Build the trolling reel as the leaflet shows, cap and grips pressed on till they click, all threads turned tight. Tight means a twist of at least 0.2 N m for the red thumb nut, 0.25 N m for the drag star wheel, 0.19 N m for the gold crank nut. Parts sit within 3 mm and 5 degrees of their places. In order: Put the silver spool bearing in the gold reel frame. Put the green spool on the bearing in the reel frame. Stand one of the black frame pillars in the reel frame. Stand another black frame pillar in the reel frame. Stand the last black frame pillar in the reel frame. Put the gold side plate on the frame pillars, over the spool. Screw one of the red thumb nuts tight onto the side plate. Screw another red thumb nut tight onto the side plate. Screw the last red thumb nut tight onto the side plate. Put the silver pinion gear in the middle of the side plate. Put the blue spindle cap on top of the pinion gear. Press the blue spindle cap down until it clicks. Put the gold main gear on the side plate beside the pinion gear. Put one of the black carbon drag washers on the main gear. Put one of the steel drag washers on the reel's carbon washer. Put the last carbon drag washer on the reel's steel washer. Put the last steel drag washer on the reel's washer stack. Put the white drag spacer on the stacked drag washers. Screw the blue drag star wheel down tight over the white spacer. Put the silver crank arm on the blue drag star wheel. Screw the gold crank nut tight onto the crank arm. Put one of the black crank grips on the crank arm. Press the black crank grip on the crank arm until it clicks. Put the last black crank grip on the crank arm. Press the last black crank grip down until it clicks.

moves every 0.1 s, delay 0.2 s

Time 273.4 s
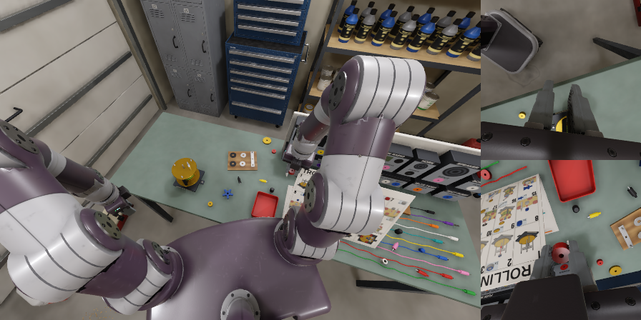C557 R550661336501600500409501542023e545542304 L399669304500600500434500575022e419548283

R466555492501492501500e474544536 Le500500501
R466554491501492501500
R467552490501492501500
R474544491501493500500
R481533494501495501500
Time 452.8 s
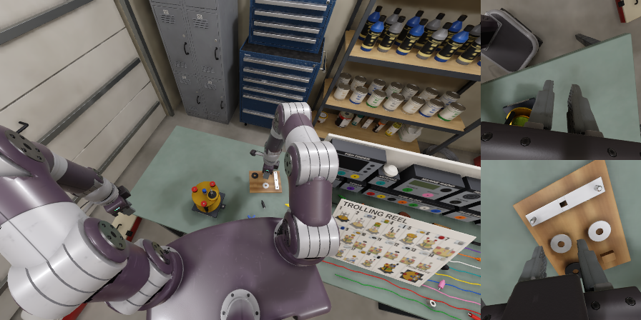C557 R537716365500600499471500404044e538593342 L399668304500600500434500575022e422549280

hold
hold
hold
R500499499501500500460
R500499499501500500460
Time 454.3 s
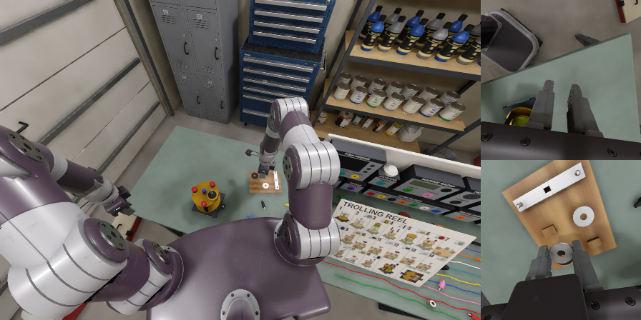C557 R529707360500600501470501405031e532584338 L399668304500600500434500575022e422549280

R453467471
R454467471499501501500
R454466471
R453466471
R453468471499501501500
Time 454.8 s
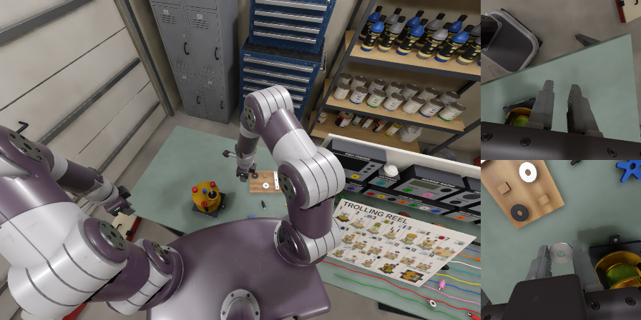C557 R505689346501600501469501405031e516567323 L399668304500600500434500575022e422549280

R452471471
R453477471
R460488475
R471499481499501501500
R484502490
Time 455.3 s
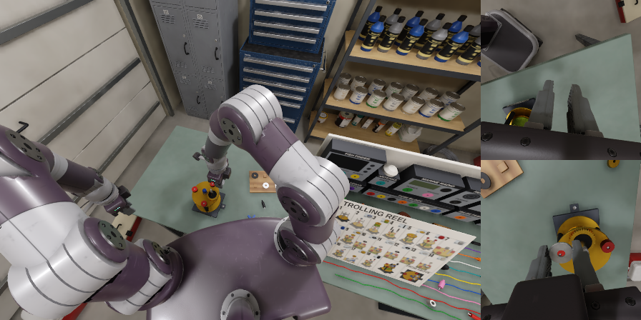C557 R479674332501600501468502405031e505556306 L399668304500600500434500575022e422549280

hold
hold
hold
R502503498
R502508498
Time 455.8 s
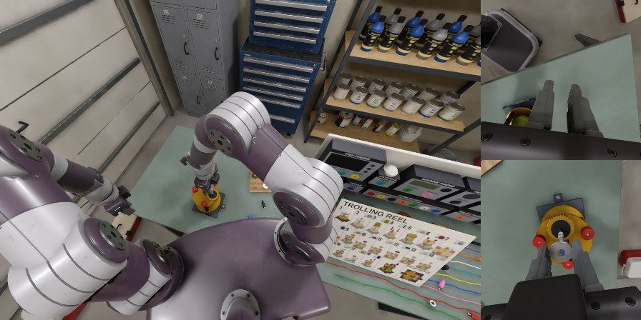C557 R471674327500600501467500406031e501557304 L399668304500600500434500575022e422549280

R502513499
R502515500
R502510499
hold
hold
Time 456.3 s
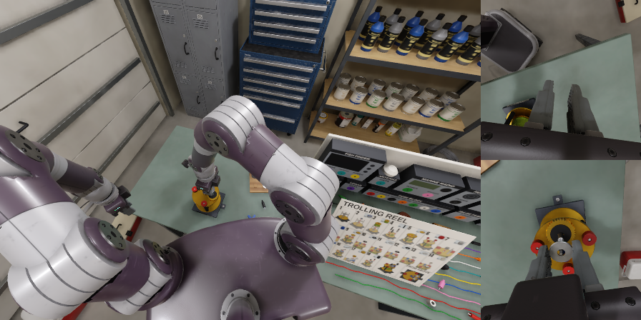C557 R472679327500600500467500405031e499561306 L399668304500600500434500575022e422549280

hold
hold
R501500500
R501501500499499500500
R501505499
R501508499
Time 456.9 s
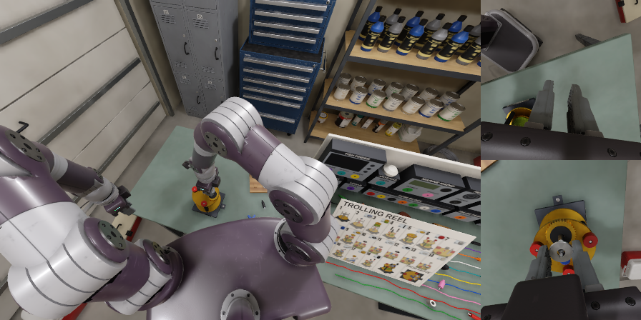C557 R472680327500600500468500405031e498561306 L399668304500600500434500575022e422549280

R502506499
R502502499
hold
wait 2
R502511499
R502521499
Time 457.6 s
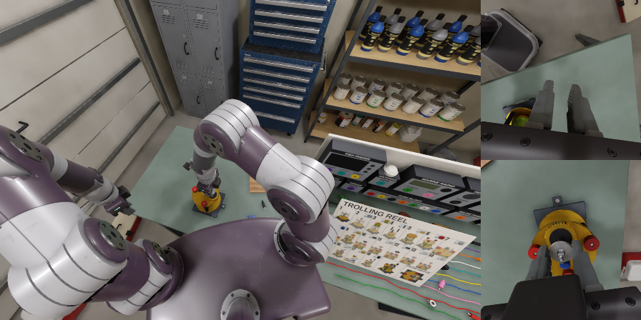C557 R472683327500600500468500405031e497563307 L399668304500600500434500575022e422549280

R501522499
R501517499
R501509499
hold
hold
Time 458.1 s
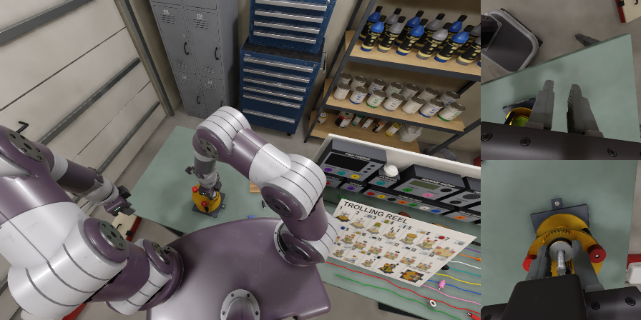C557 R472691327500600499468500405031e494570309 L399668304500600500434500575022e422549280

R501501500500501500510
R501501500500501500508
hold
R502498499
R502491499
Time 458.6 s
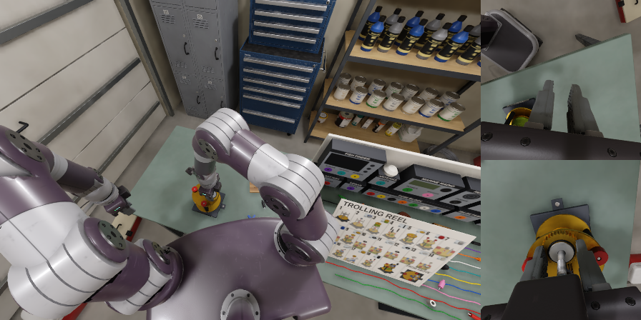C557 R472692327500600500467500405041e493571310 L399668304500600500434500575022e422549280

R502479499
R504465502
R510453506500499500500
R522461515500499500505
R537484526
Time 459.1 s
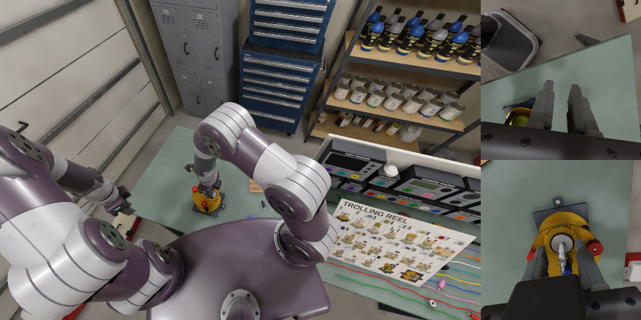C557 R472684328500600500467500405039e497564308 L399668304500600500434500575022e422549280

R544508533500499499503
R545524534
R543532533
R542535531
R543536530501499500504
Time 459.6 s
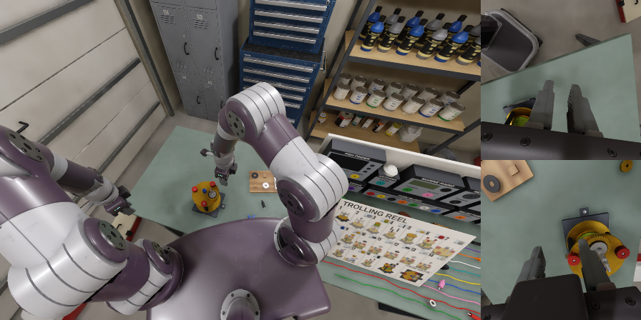C557 R489679341500600500469499405047e509560315 L399668304500600500434500575022e422549280

R543536529
R542536530501499499500
R542536530
R536534526501499499503
R525529517
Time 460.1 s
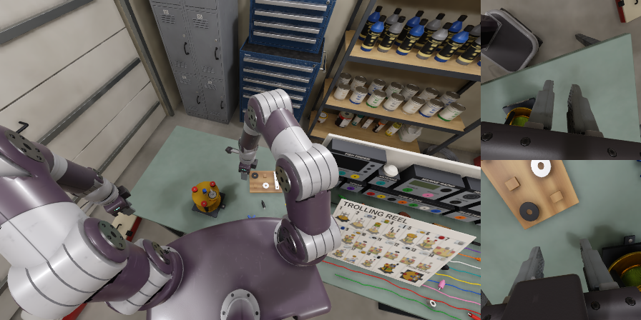C557 R511698357499600499470499405051e520576332 L399668304500600500434500575022e422549280

R514521509
R507510503
hold
hold
hold
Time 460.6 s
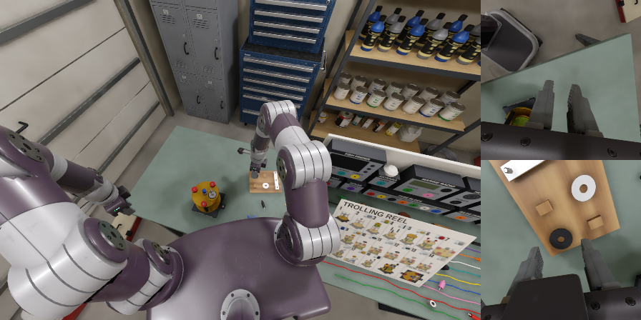C557 R522711365500600499471499404054e528589339 L399668303500600500434500575022e422549279

R500511499
R499521499
R500523499
R500518500
R500510499
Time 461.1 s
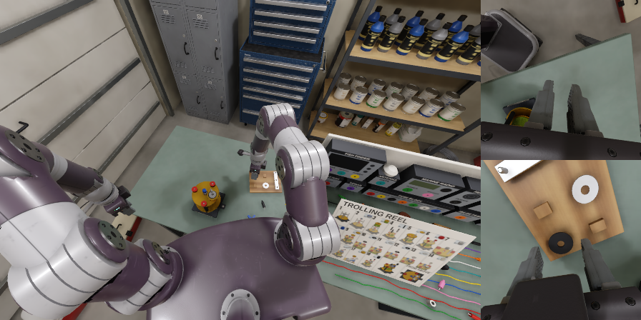C557 R522716365500600500471500404054e527593341 L399668304500600500434500575022e422549280

hold
hold
R501499499
R501500500500500500460
R501500500500500500460
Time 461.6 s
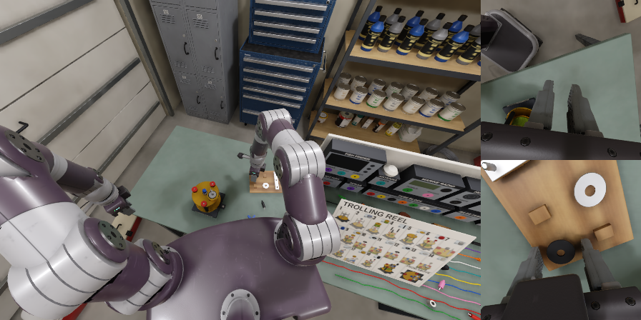C557 R522721365500600500471500404054e527598342 L399668304500600500434500575022e422549280

R500499499501500500460
R500499499501500500490
R500497499500500500490
R499485498500500500490
R495471495
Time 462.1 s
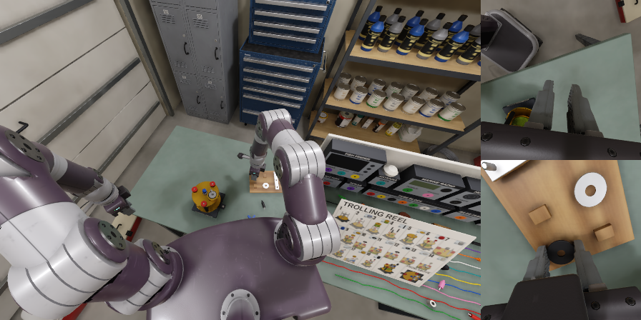C557 R522721365500600500471500404036e527598342 L399668304500600500434500575022e422549280

R483461485
R471456476499501501500
R462456470
R459458467
R459459467499501500500
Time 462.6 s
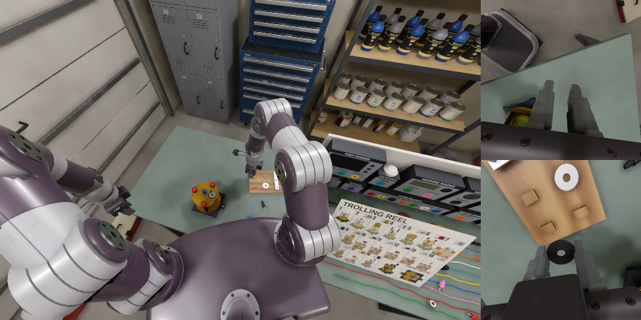C557 R515706360500600501471501404036e522583335 L399668303500600500434500575022e422549279

R459460468
R459460467
R459461466499501501500
R457465465
R456472465498501501500
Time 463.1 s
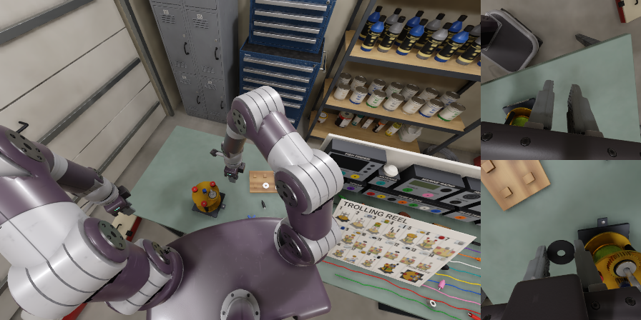C557 R493684344501600501469501405036e510564318 L399668304500600500434500575022e422549280

R462485470
R471498477
R484502487
hold
hold
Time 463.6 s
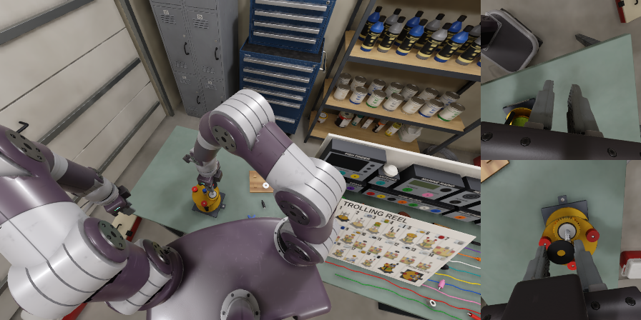C557 R472673329500600500468501405036e502557304 L399668304500600500434500575022e422549280

hold
R502504498
R502509498
R502513499
R501515500
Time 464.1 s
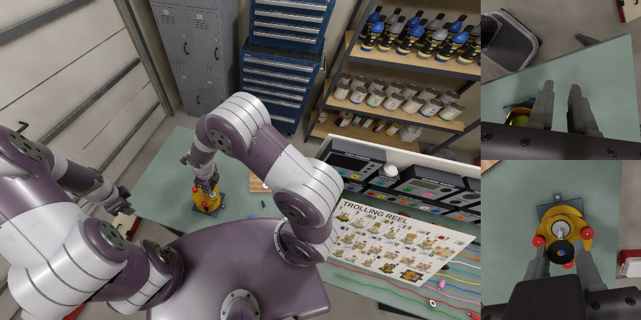C557 R471674327500600500468500405036e500558304 L399668304500600500434500575022e422549280

R501510500
hold
hold
R502499498
hold
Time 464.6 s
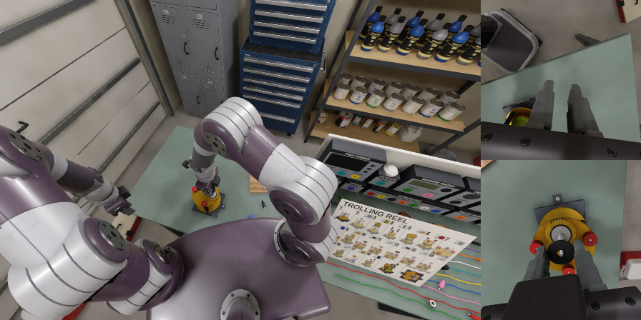C557 R471680327500600500468500405036e498561306 L399668304500600500434500575022e422549280

R501500499500501500500
R501501499
R501505499
R502509499
R502506499
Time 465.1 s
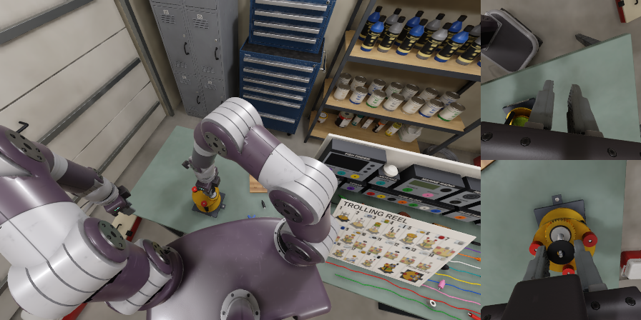C557 R471680327500600500467500406036e498562306 L399668304500600500434500575022e422549280

hold
R501500499
hold
R501501499
R501510499
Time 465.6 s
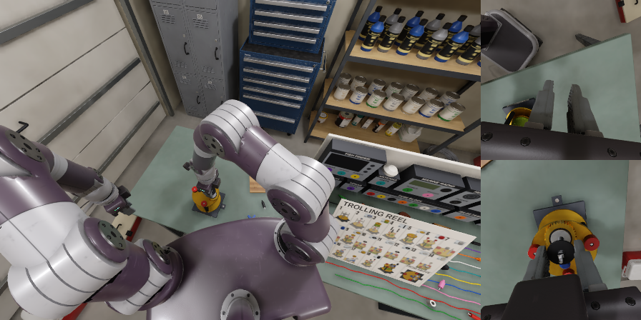C557 R471683327500600500467500406036e497564307 L399668304500600500434500575022e422549280

R501519500
R501519500
R502515499
R502508499
hold
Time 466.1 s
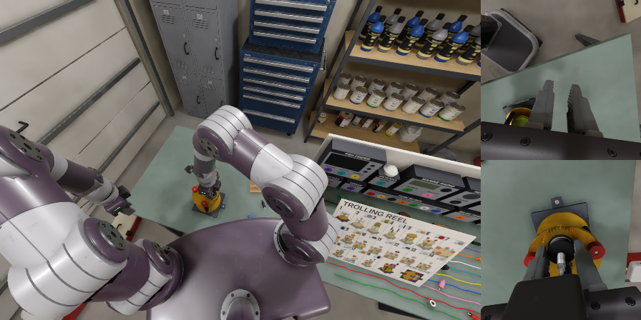C557 R471690327500600500467500406036e495569309 L399668304500600500434500575022e422549280

hold
hold
R501499499500500500510
R501499499500500500508
hold
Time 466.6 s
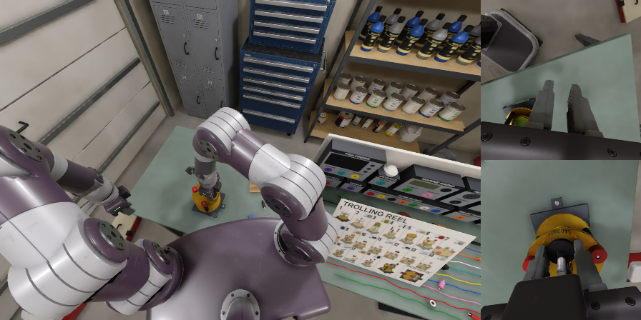C557 R471691327500600500467500406036e494570310 L399668304500600500434500575022e422549280

hold
R501497499
R501485499
R502469500
R507454501
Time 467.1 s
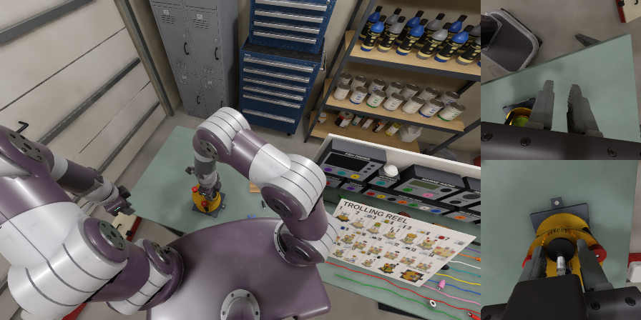C557 R471690327500600500467500406044e494570309 L399668304500600500434500575022e422549280

R516450504
R533474511500499500500
R550505517500499499503
R556525520500499499500
R556532521
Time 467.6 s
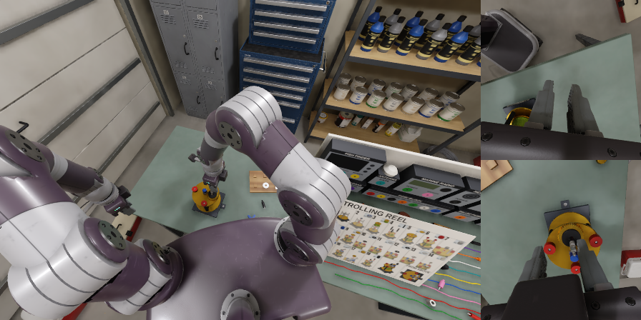C557 R481673331499600500468500405045e505556306 L399668304500600500434500575022e422549281

R556534520
R555535519501499499500
R555535518
R555535518501499499503
R555535518
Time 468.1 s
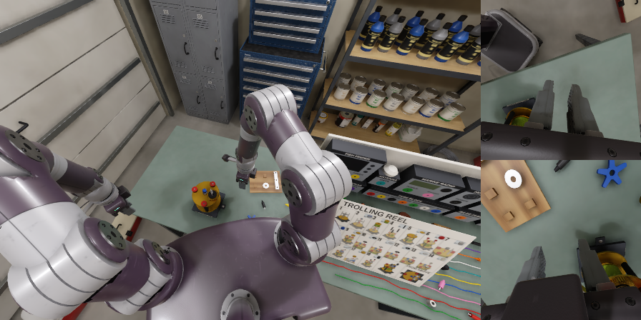C557 R509691341499600500469499405047e517565321 L399668304500600500434500575022e422549280

R553534517
R542531513501499499500
R528527508
R514516503
R505505500
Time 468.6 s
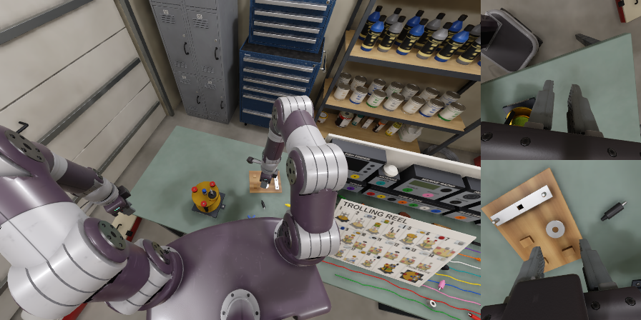C557 R533708349499600500471499404050e534581334 L399668304500600500434500575022e422549280

hold
hold
R501511499
R500522499
R500523499e500524501 Le500500501
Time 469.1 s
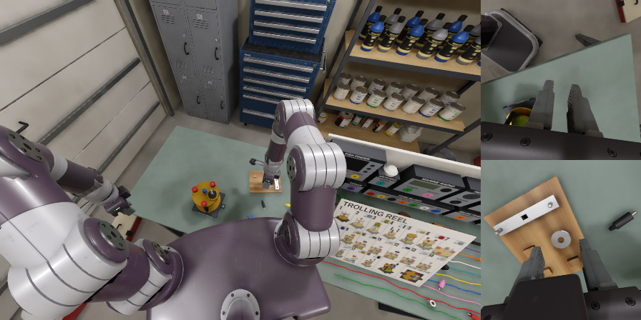C557 R536712350500600500471500404050e537585337 L399668304500600500434500575022e422549280

R500518499
R501510499
hold
R500499499
R500499499
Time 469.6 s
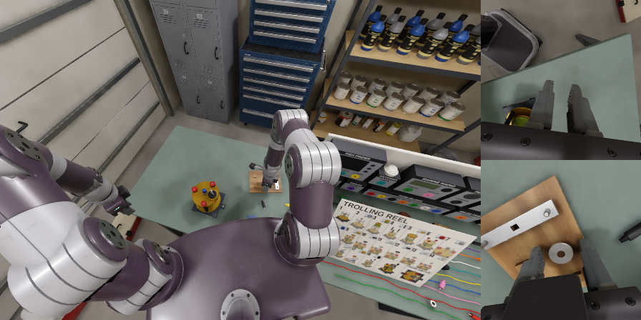C557 R536721350500600500471500404050e537594338 L399668304500600500434500575022e422548280

hold
hold
R500499499500500500460
R500499499500500500460
R501499499500500500460
R501499499500500500490
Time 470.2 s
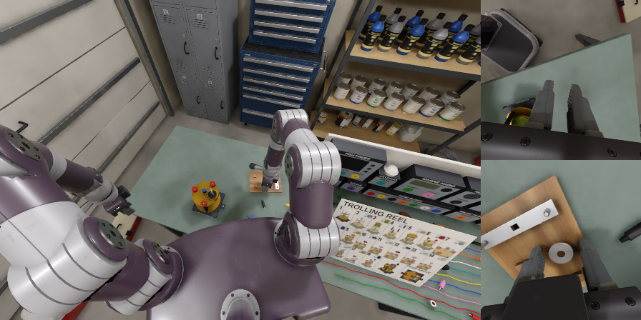C557 R536721350500600500471500404045e537594338 L399668304500600500434500575022e422548280

R500493499500500500490
R498481499500500500490
R489470495
R476463490
R464461485
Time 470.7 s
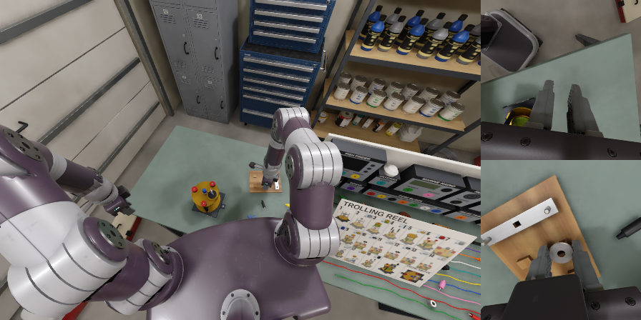C557 R535717349500600500471500404031e536591337 L399668304500600500434500575022e422548280

R457462483499501500500
R454465482
R454466482499501501500
R454466482
R454465482
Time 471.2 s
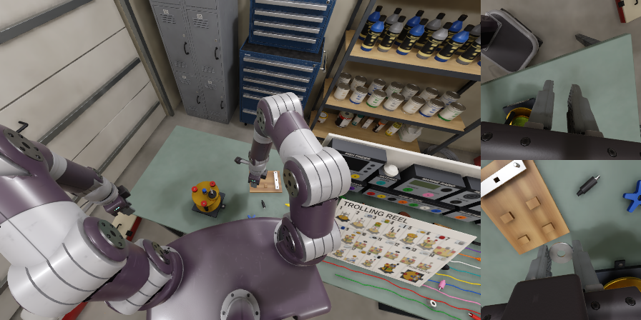C557 R517697343501600501470501405031e522572326 L399668304500600500434500575022e422548280

R454466481499501501500
R454466481
R452469481
R451474481499501501500
R455484482
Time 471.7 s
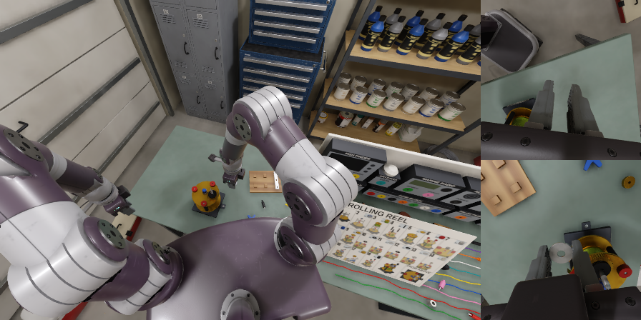C557 R492679335501600501468501405031e511559310 L399668304500600500434500575022e422548280

R465495485
R478502491
R490502496
hold
hold
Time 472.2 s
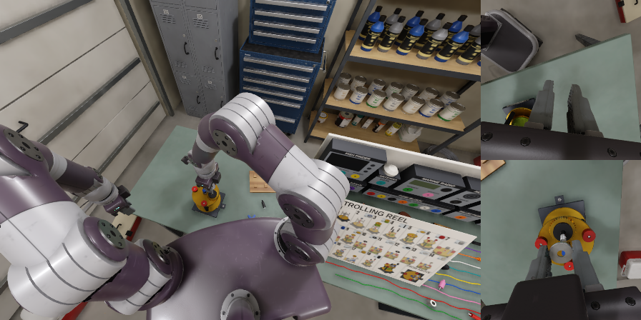C557 R472673328501600500468500405031e502557303 L399668304500600500434500575022e422548280

hold
R502504499
R503509499
R502513499
R501514500
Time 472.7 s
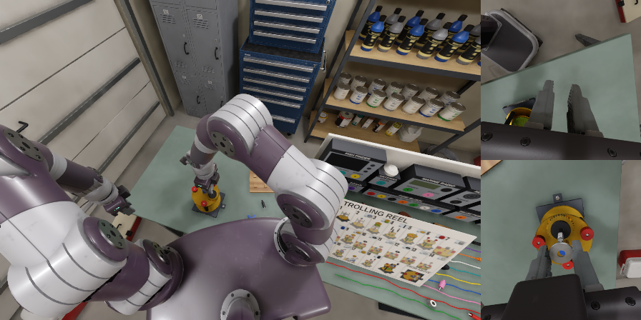C557 R471674327500600500468500405031e501558303 L399668304500600500434500575022e422548280

R502510499
R502503499
hold
hold
hold
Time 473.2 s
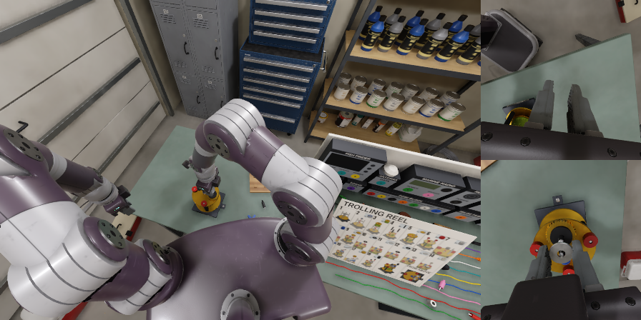C557 R472679327500600500468500405031e499562305 L399668304500600500434500575022e422548280

hold
R501501499
R501505499
R501509499
R501507500
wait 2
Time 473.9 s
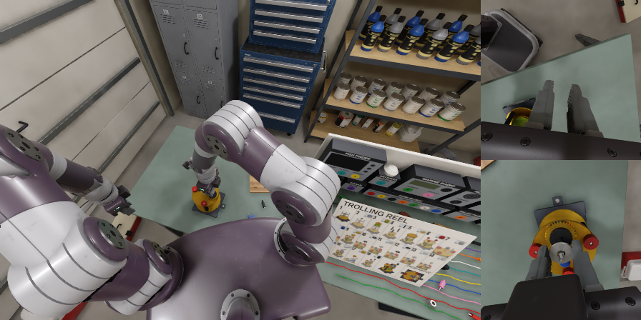C557 R472682327500600500468500405031e498563306 L399668304500600500434500575022e422548280

hold
R501509499
R501518499
R502518499
R501513499
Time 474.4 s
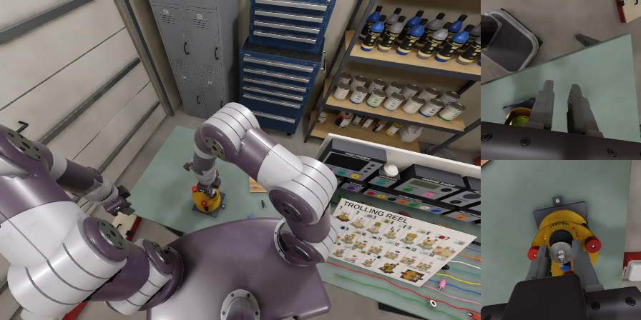C557 R471685327500600500468500405031e497565307 L399668304500600500434500575022e422548280

R501507499
hold
hold
R502500499500500500510
R502500499500500500508
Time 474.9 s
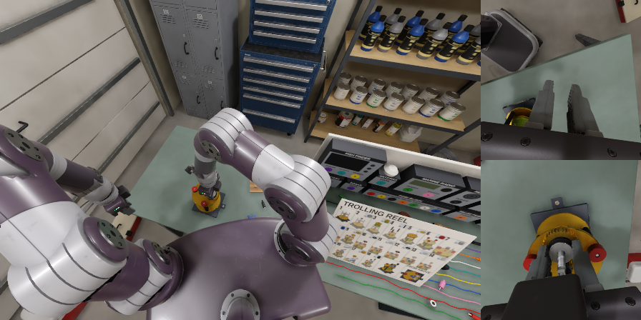C557 R471690327500600500468500405031e495570309 L399668304500600500434500575022e422548280

hold
hold
R501491499
R501478499
R504463500
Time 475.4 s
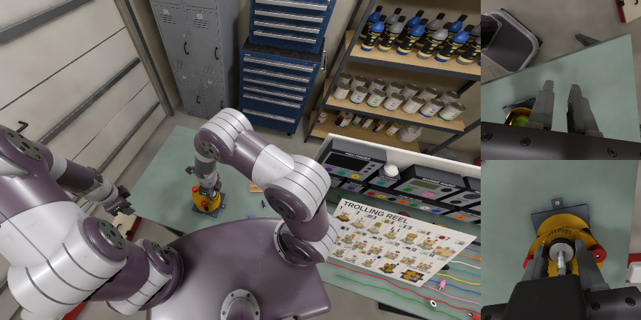C557 R472690327500600500468500405039e495570308 L399668304500600500434500575022e422548280

R508450501500499500500
R522453506500496500500
R542469513500492499500
R556483518500489499500
R561490520500488499500
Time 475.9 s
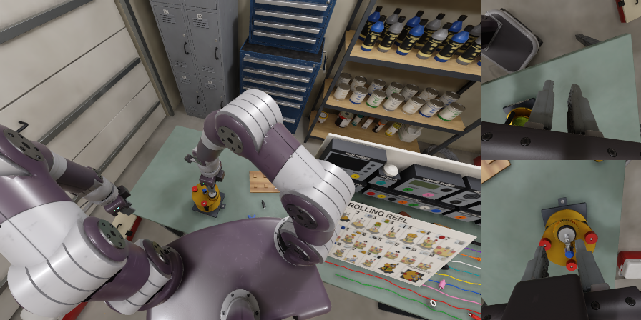C557 R478670329499600500472500404039e505555303 L399668304500600500434500575022e422548280

R563492518500488499500
R564493514500487499500
R565492510500486498500
R565492507501486498500
R565492503501486498500
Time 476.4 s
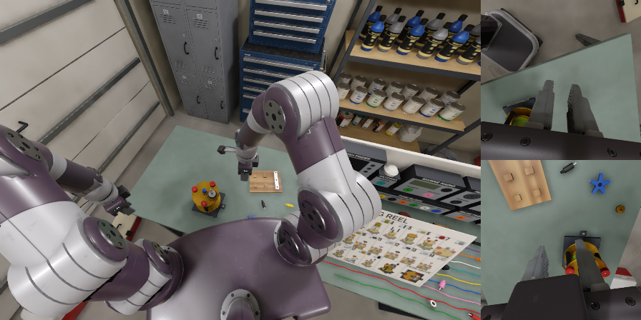C557 R510664338498600500494500400039e524548304 L399668304500600500434500575022e422548280

R565491499500486498500
R565491494500485498497
R565491489500484498497
R563491483500484498500
R562491479500485498500
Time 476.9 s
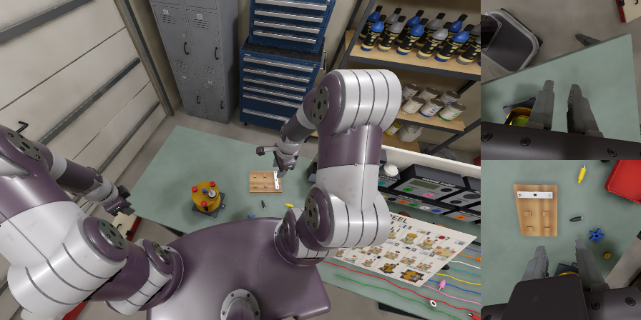C557 R543660337498600500521501402039e541544301 L399668304500600500434500575022e422548280

R560491474499485498500
R558490470499484498500
R556491466499484498500e518492487 Le500500499
R552493460499485498500e518493487
R548495455499485498500e516495485
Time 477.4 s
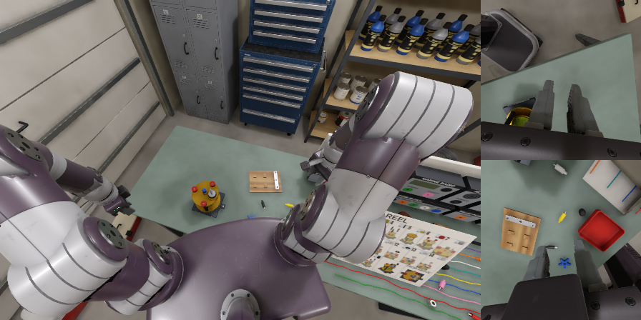C557 R574655325498600501548502412036e552541291 L399668304500600500434500575022e422548280

R545498452499486498500
R541501449498486498500
R538504447498486498500
R534513447498488498500
R529525449498489498500
